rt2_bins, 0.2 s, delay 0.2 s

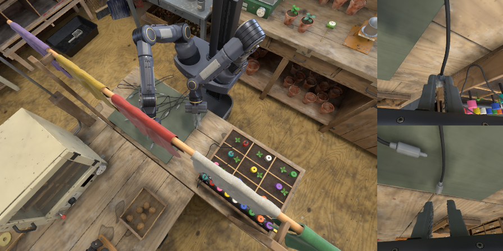R 688 59 76, 56 30 -77, -47 88 0, 20. L 478 230 114, 51 40 -76, -50 86 12, 11. Base. Camera 782 459 1018, -27 -26 -92, -60 80 -5

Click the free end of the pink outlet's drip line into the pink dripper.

0 136 133 117 128 128 107 210 128 128 128 128 128 128 255 128 128 128
